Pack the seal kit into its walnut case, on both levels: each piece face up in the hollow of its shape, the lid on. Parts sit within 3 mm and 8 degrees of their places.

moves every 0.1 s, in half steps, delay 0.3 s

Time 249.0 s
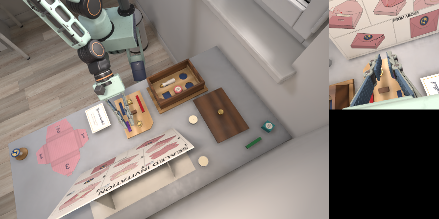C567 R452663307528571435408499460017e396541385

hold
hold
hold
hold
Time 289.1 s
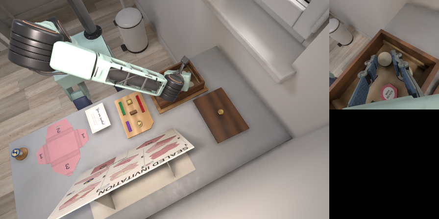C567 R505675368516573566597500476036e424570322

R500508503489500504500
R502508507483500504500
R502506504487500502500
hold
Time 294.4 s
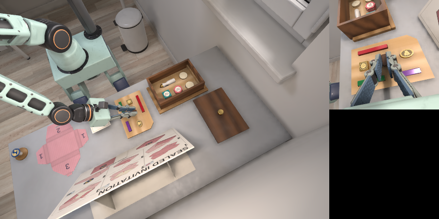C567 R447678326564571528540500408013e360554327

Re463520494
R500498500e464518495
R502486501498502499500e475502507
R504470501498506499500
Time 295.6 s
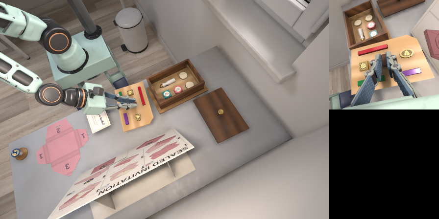C567 R452658328567571518527499404013e356543344

R582470510500536497500e495514466
R580470511500536497500e488536426
R573470513500538497500e498546405
R560476520500536497500e530532426
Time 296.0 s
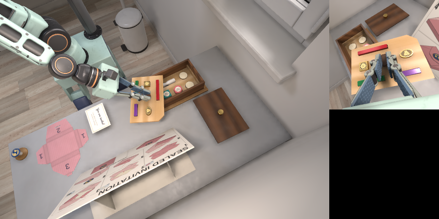C567 R470648330570571499500498400013e361537355

R555470522500536494500e559506469
R546472527500536497500e573482516
R538474530498536499500
R529476533498536499500
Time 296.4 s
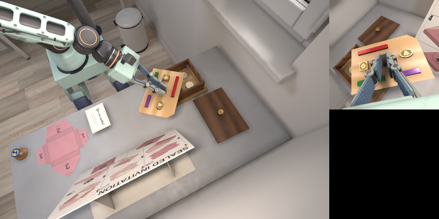C567 R485642334568570478472497404013e364543340

R520476535500536497500
R514478539500536497500
R507480541498536499500e554478584
R504480541498534499500e549492553
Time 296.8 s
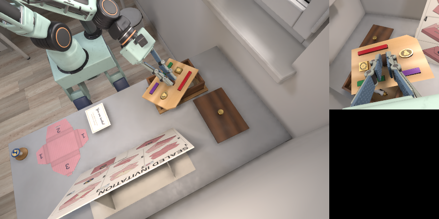C567 R493637341560569459446497416013e380537349

R501484538500532500500e557508502
R501492538500532500500e573520468
R503512539500530500500e590530467
R501538538498528499500e604542474
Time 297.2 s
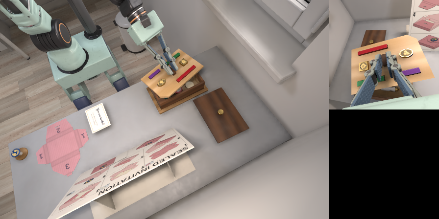C567 R494632349547568444425498434013e392533365

R501560533498524499500
R501576517
R500574506
R497564500
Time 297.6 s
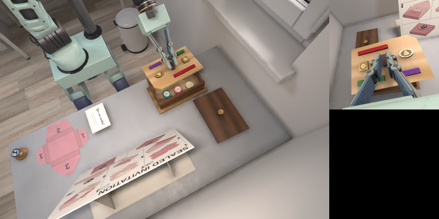C567 R494637357533567434412498453013e411539359

R499552502
R499538502
R499524502
R499510502
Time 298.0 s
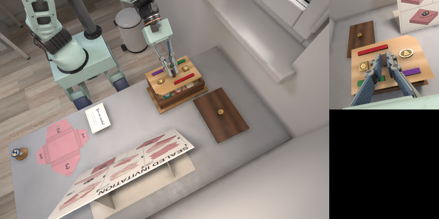C567 R495654358532567433410498456013e428549356

hold
hold
R507502504500502500500
R512506505e517514493
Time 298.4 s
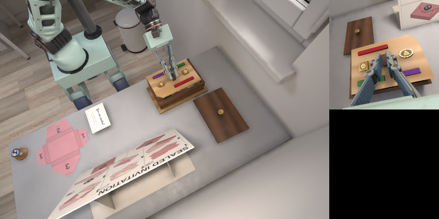C567 R495657358532567433410498455013e431551355

R509506505
R503504503501500498500
R500508500
R500512500
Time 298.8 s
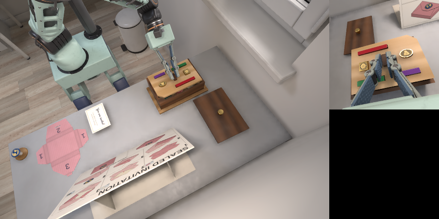C567 R496658359531568433410498456013e433553354

R500508506
R502502507
R500502503
R500508500503500500500
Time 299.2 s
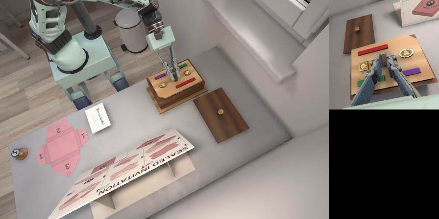C567 R496660359531568433410499456013e434554354

R500510500504500498500
R498510499504500498500
R500506500503500500500
hold
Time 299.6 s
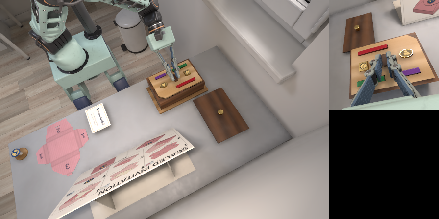C567 R497662360531569434410499456013e435555354

R500498500
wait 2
R498506499
R498514499503500500500
R498520499
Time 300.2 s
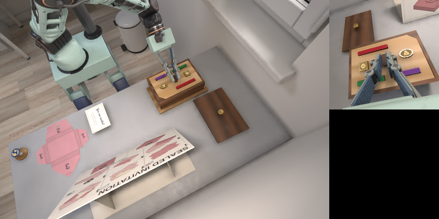C567 R497663359532570436410500456013e435555353

R500518500
R502516501
R500512500
hold
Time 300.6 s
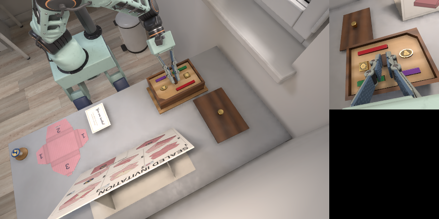C567 R496667359532570436410501456013e437557352

R499502502
hold
hold
R500502500500500500510
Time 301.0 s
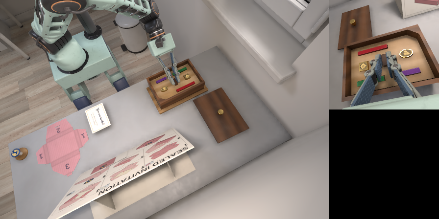C567 R497669359532570436410501456013e438558352

R500502500500500500505
hold
hold
R500488500
R503468497
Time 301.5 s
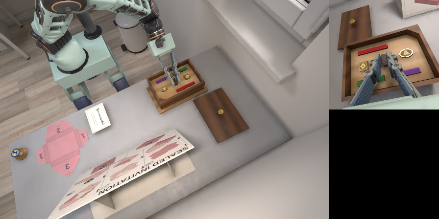C567 R497669359531570436410501456020e438558352

R516452488502496501500
R538450472503492503500e459476483
R558460455503488503522e467490471
R571478442503484503500e479504463
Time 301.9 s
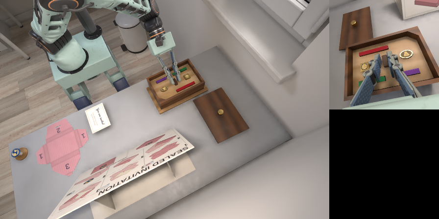C567 R497666359532570436410501456018e436556353

R579492439506482502500
R582498436506482502500
R582506436506482502500
R579518439506482502500
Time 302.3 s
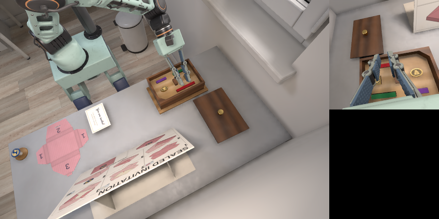C567 R508657350535573441414500449026e429554347

R573530444503484503500
R562538450503486503500
R548538463503488500500
R535532472503492500500e514538475
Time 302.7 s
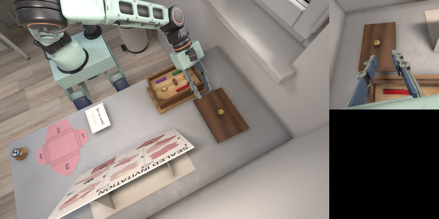C567 R526658336540576449422500438040e430560338

R522524484501494498500
R510512495
hold
R499500502500500500500
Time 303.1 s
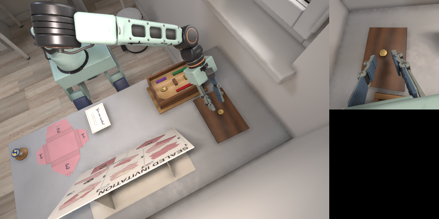C567 R537666327542578454427499432040e435570332

hold
hold
R511518491
R519536482
R520538480
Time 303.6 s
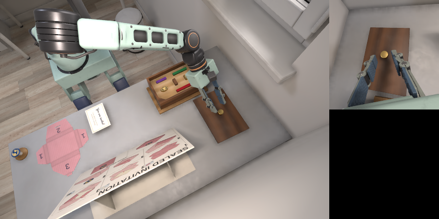C567 R538667326543578455428500431040e435571332

R514526483
R508514491500500500500
hold
hold
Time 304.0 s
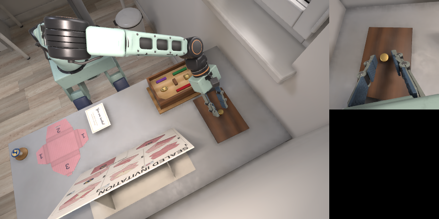C567 R541673323543578455428500431040e438575331

hold
R500500500500500500474
hold
hold
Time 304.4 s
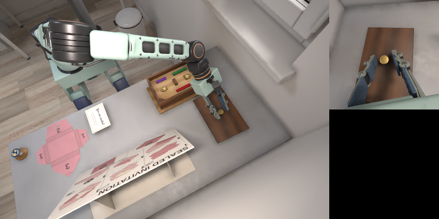C567 R542675322543578455428500431040e439577330

hold
hold
hold
R500498500
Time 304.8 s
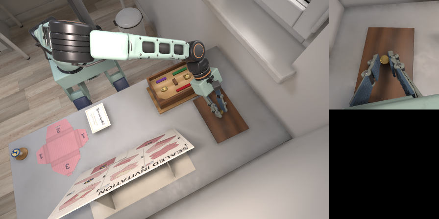C567 R542675322543578455428500431023e439577330

R499486502500498500500
R495470503500496500500
R493450505500492500500
R490440505500490500500
R488428505500490500500
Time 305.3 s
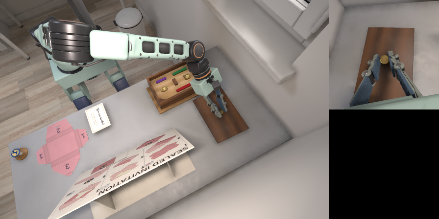C567 R542673322543578455429500430023e438575330

R485422508500486500500
R477434514500478500500
R466454518500468500500e435466483
R462476520500464500500
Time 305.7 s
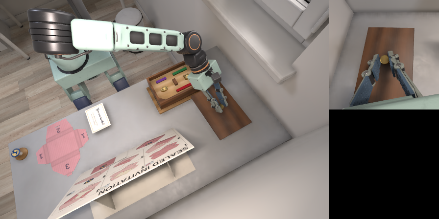C567 R540659324547578459434500425023e429566331

R460492521500464500500
R462500523500464500500
R460500521500462500500
R460500521500462500500
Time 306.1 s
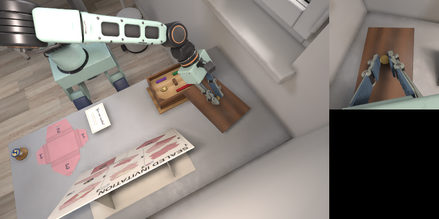C567 R533651327554578469451500413023e418560328

R460500521500464500500
R462500523502464501500
R460500521502462501500
R460500521500462500500
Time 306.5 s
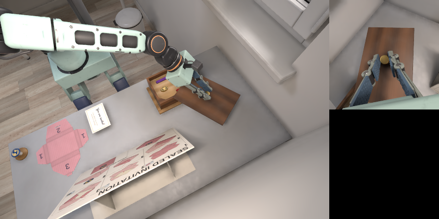C567 R524651332560578485478499403023e405558323

R460500521500464500500
R459500523500464500500
R460500521500462500500
R460500521500462500500
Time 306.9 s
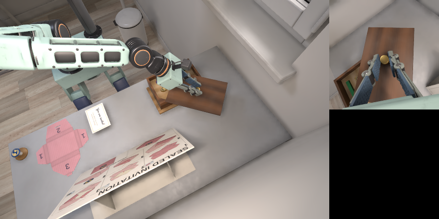C567 R516651337562579503506499400023e393564315

R459500523502462501500
R459502523502462501500
R460504521500464500500
R465506520500468500500
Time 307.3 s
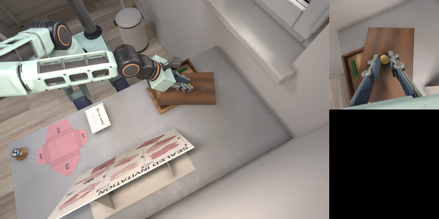C567 R506652342557579521536499407023e382581303

R469510518500470500500
R473514513500476500500
R478516510500480500500
R484514510500484500500
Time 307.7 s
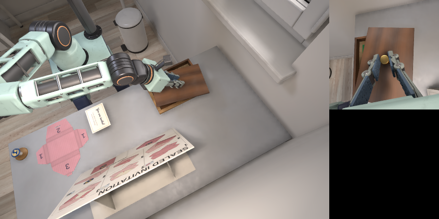C567 R497653347550579536559499419023e378593298

R489512506502488501500
R493506505
hold
hold
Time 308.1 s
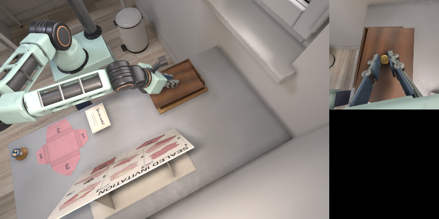C567 R493656349544579542570499429023e377599297

hold
R507500514
R512502526
R513504530
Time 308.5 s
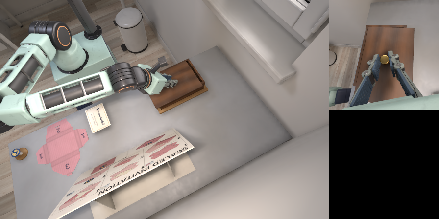C567 R492657349543579543571500430023e377599297

R510502525
R507502519
R505502512
R503504505
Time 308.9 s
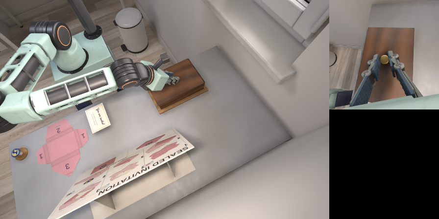C567 R495657354543579543571500430023e381598297

R502506501
R500508500
R499510502
R498510499
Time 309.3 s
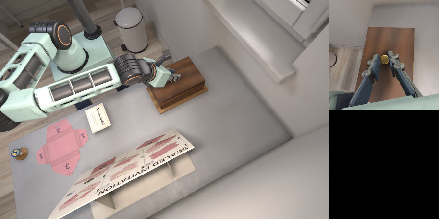C567 R496658357543579543571500430023e383597297

R498510499
hold
hold
R500504500500500500515
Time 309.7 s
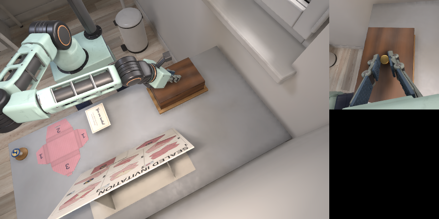C567 R496661357543579543571500430023e383598297

hold
hold
hold
R500488500
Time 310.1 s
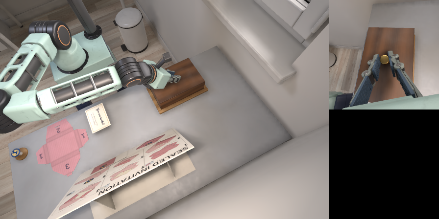C567 R496661357543579544571500430025e383598297

R498468499
R492444491
R483424483
R477412478
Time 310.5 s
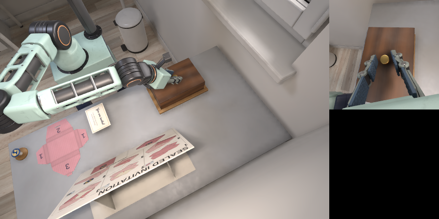C567 R496661357543579544571500430038e383598297

R473414474
R475426473
R480444480
R489464488
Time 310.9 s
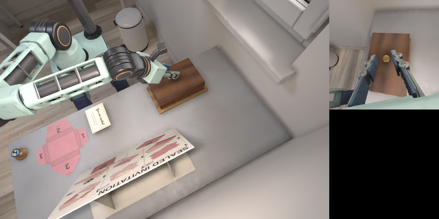C567 R492643353543579543571499430038e376591299

R495486496
hold
hold
hold
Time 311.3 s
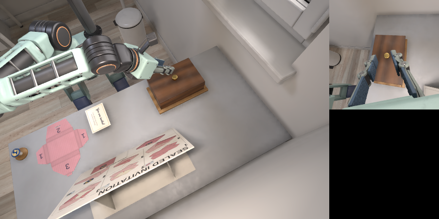C567 R488632349543579543571500430038e373590300

hold
hold
hold
hold
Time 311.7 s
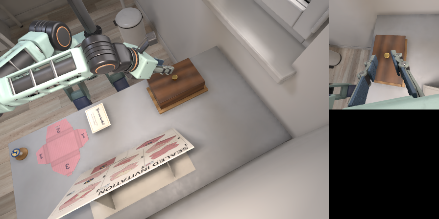C567 R488632349543579543571500430038e373590300

hold
hold
hold
hold
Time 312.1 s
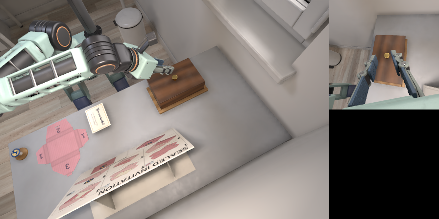C567 R488632349543579544571500430038e373590300

done
